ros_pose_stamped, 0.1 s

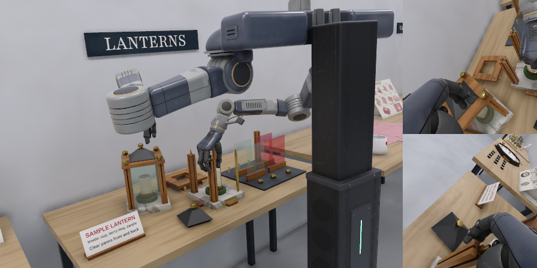R 375 115 169, -4 -2 -100, -21 98 -1, 39, tips 15 20 124, 23 74 126, 6 74 125, -10 40 66, -21 39 59. L 411 341 325, 0 -1 -100, -85 52 0, 62, tips 15 -8 125, 24 -85 125, 6 -85 126, -10 -40 66, -21 -39 60. Base. Camera -669 716 591, 86 -46 -23, -49 -87 -8
right_pose: {position: {x: 0.3754, y: 0.1155, z: 0.1695}, orientation: {x: 0.106, y: -0.994, z: 0.007, w: 0.019}}
right_gripper: {position: 0.0388}
right_thumb: {thumb_x: 0.0149, thumb_y: 0.0201, thumb_z: 0.1243}
right_index: {index_x: 0.0233, index_y: 0.0736, index_z: 0.1257}
right_middle: {middle_x: 0.0056, middle_y: 0.0743, middle_z: 0.1254}
right_ring: {ring_x: -0.0097, ring_y: 0.0402, ring_z: 0.0664}
right_little: {little_x: -0.0212, little_y: 0.0391, little_z: 0.0595}
left_pose: {position: {x: 0.4115, y: 0.3409, z: 0.3253}, orientation: {x: 0.489, y: -0.872, z: 0.003, w: 0.003}}
left_gripper: {position: 0.0623}
left_thumb: {thumb_x: 0.0148, thumb_y: -0.0079, thumb_z: 0.1247}
left_index: {index_x: 0.0239, index_y: -0.0851, index_z: 0.1254}
left_middle: {middle_x: 0.0061, middle_y: -0.0853, middle_z: 0.1255}
left_ring: {ring_x: -0.0098, ring_y: -0.0400, ring_z: 0.0661}
left_little: {little_x: -0.0209, little_y: -0.0393, little_z: 0.0596}
base: {forward: 0.0000, left: 0.0000, turn_left: 0.000}

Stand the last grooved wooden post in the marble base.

right_pose: {position: {x: 0.3752, y: 0.1159, z: 0.1979}, orientation: {x: 0.106, y: -0.994, z: 0.007, w: 0.019}}
right_gripper: {position: 0.0385}
right_thumb: {thumb_x: 0.0150, thumb_y: 0.0198, thumb_z: 0.1242}
right_index: {index_x: 0.0240, index_y: 0.0734, index_z: 0.1257}
right_middle: {middle_x: 0.0058, middle_y: 0.0727, middle_z: 0.1258}
right_ring: {ring_x: -0.0098, ring_y: 0.0406, ring_z: 0.0663}
right_little: {little_x: -0.0206, little_y: 0.0386, little_z: 0.0594}
left_pose: {position: {x: 0.4114, y: 0.3407, z: 0.3253}, orientation: {x: 0.489, y: -0.872, z: 0.003, w: 0.003}}
left_gripper: {position: 0.0622}
left_thumb: {thumb_x: 0.0149, thumb_y: -0.0074, thumb_z: 0.1247}
left_index: {index_x: 0.0239, index_y: -0.0853, index_z: 0.1254}
left_middle: {middle_x: 0.0060, middle_y: -0.0855, middle_z: 0.1256}
left_ring: {ring_x: -0.0099, ring_y: -0.0399, ring_z: 0.0658}
left_little: {little_x: -0.0213, little_y: -0.0393, little_z: 0.0589}
